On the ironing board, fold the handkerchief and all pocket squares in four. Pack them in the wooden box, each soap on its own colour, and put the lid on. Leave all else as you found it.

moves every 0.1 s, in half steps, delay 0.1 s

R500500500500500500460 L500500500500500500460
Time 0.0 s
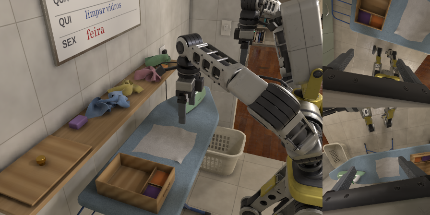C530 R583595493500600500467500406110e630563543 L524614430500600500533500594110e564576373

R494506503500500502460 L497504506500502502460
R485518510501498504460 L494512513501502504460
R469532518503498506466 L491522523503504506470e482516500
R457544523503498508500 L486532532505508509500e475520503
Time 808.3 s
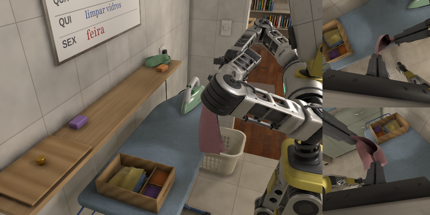C530 R556636489456566439419500559002e626585577 L554628470462589527585521549002e541578392

R512498504509492495500 L502504500500528502500
R512498504509492493500 L502502500500528500500
R512498504507494493500 L504502503500528500500
R511496506509494495500e501488496 L504504503500528500500
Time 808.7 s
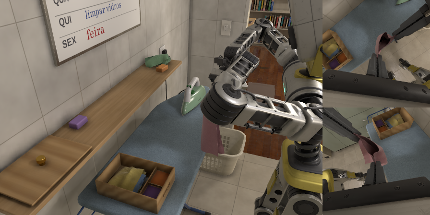C530 R558636490462571441416500554002e626585576 L555629470468588534593521531002e540581388

R511496506509492495500e501486496 L504504501500528498500
R510498503509492495500 L502504498500526498500
R510498501510494497500 L502504500502526498500
R510498503510494499500 L502504502503528496500
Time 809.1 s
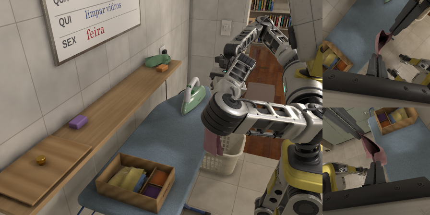C530 R561635491468576444413500550002e626582576 L556630471477589540597521511002e540586383

R510498503510494499500 L504504501503528494500
R508496503510494499500 L504504501505526495500
R508496503512494500500 L502504500505526495500
R510496503512494502500 L502504500505526493500e505520480
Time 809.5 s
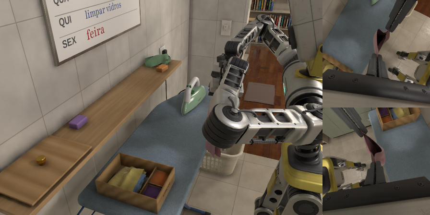C530 R563634491470581449411496546002e625580574 L556631471489588546598517491002e540591378

R510496503512494502500 L502504502505526493500
R510496501512494502500 L502504500505526495500
R508498501512494500500 L502504500505524495500
R508498503510496499500 L500504500505522495500
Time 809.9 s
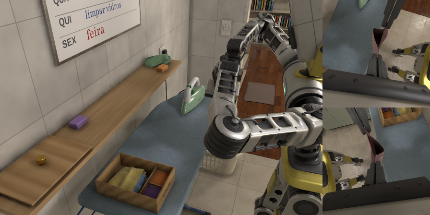C530 R565633492472585455409492541002e625577573 L557632471503586550595513472002e541596374

R506498503506498501500 L500502500503518494500
R504498501504498501500 L500502498501510496500
L500500498500504500500
hold
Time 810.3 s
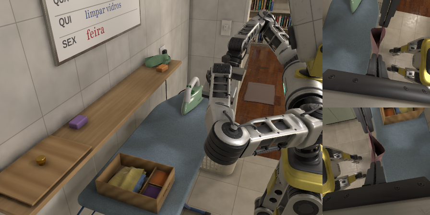C530 R566633492472586458408490539002e624575572 L557632471512585551592510462002e541599373

hold
L500500500500500500500
hold
hold
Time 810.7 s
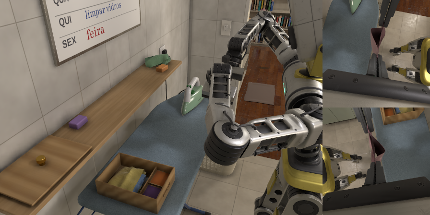C530 R566633492472587458408490539002e624575572 L557632471512585551592511462002e541599373

hold
hold
hold
R500510502502500500500 L500508498
R500520502 L500520498
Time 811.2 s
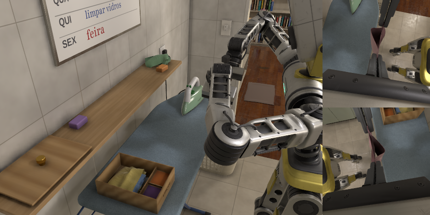C530 R566633492472587458409490539002e624575572 L557632471511585551592511462002e541599373

R500532500502500502500 L498534498500500502500
R500542500502500502500 L498544498499500504500
R500548502503498504500 L498548500501500504500e503514494
R500552502503500504500e484504496 L498550500501500504500
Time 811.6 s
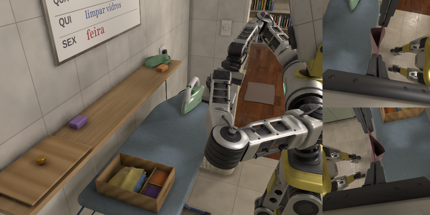C530 R565639492471587459409488539002e622577572 L557639471510585551592512462002e541602372

R500552502503500504500e483500494 L498550500501500506500
R498550502503500506500 L498552500503500506500
R494550503505500509500 L494552501505500509500
R489548505507500511500 L490548503504500513500
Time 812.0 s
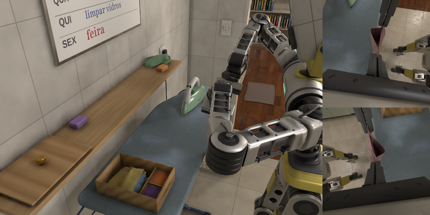C530 R565650492468586461409484538002e619579571 L556650471507585553591516462002e541606371

R483548508506500513500e477532503 L481548506504500515500
R474548513506500515500e480552512 L472548510506500515500
R468544516506500517500e483548508 L466544512506500515500
R464540515506500515500 L464540513506500515500
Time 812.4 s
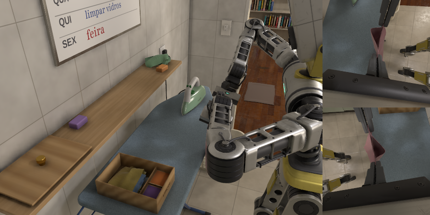C530 R561661494460585465411474537002e614586572 L553661473499583556589527463002e541612371

R464536515506500513500 L464536513504500513500
R461534517505500511500 L460534513505500511500
R457530519505500511500 L457530517503500510500
R455528520505502509500 L455528516503500508500
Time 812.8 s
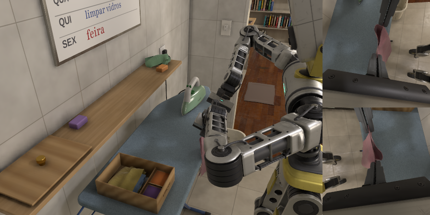C530 R553669497452582468414464535002e610593572 L545669476492580560586536464002e541617372

R453522522503502506500 L453524518503500506500
R453518522501500506500 L451520518503500506500
R453514522501500504500 L451514518
R453512520e487508492 L451510518
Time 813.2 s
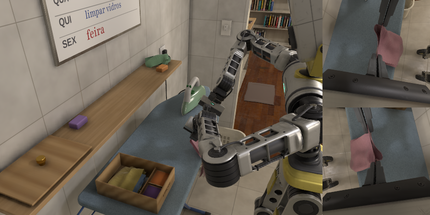C530 R543674501448580469416458535002e608597572 L535674480488578561584542464002e540620375

R451510520e483504490 L449508518
R451508522e481498487 L449506520
R450506524e485502490 L449504520
R450504524e485508490 L449504520
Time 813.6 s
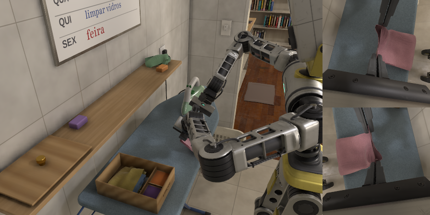C530 R533677506447579470416458535002e604598570 L524677485487578562583542464002e538620380

R451504522e485504490 L449502520
R451504522 L449502518
R453504520 L453502518
R457500519 L457502517
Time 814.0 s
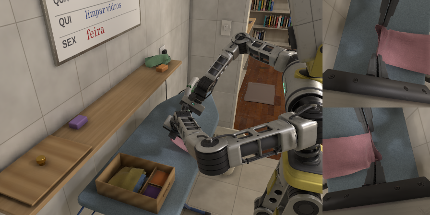C530 R523678510447579470416457535002e600599567 L514678489487578562583542464002e537620386

R468500516 L466500512
R476500511 L475498507
R487500506 L487498504
hold
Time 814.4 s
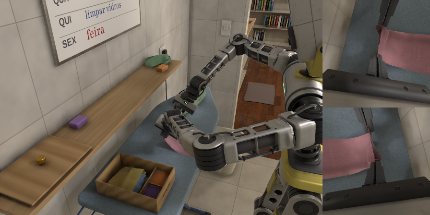C530 R515678513447579470416457535002e597600565 L507678492487578562583542464002e536621391

hold
L500500498
R502498500 L500500498
R508494497 L507496495
R517490494500500498500 L517490490
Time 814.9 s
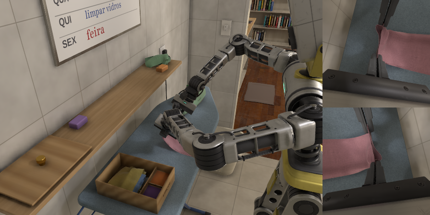C530 R515678513447579470417457535002e597600565 L506678493487578562583542465002e536621391

R530484490 L530482488498498500500e500480482
R538478485500500498500 L536478485e501474478
R545474482 L543472481498500498500e504480472
R545470482498500498500 L547470480e506486469
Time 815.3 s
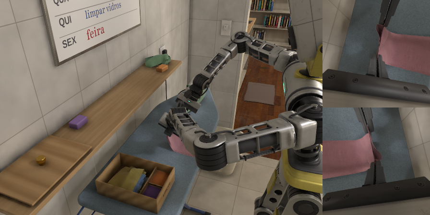C530 R521675511448580470416458535002e600597566 L512675490486578561584542465002e536618388

R545468482499500496500 L545466480501500496500e505482474
R545466482499500496500 L545466482499500496500
R545464482499500496500 L543466481497500496500
R543464481497500494500e520472505 L543462483497500494500
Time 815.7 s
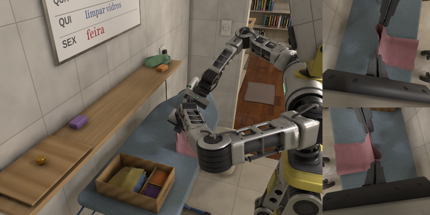C530 R530668507449580469415460536002e605592569 L522668486488579561585540465002e537614382

R541460483497500492500 L541460483497500492500
R539458483497500490500 L540458485497500492500
R538458485497500490500 L538456485497500492500
R538456485497500492500 L538456485497502492500
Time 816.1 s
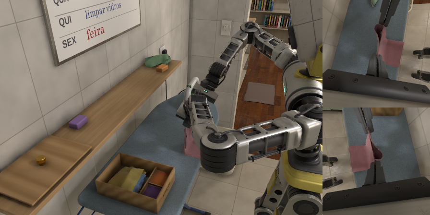C530 R539659503454582467413466536002e610586570 L531659482492581559587534464002e538610378

R539456483495500491500 L540458485495502489500
R539458483495500489500 L540458485495500489500
R541460483495500489500 L541458483495500489500
R543458481495500489500 L543458483495500489500
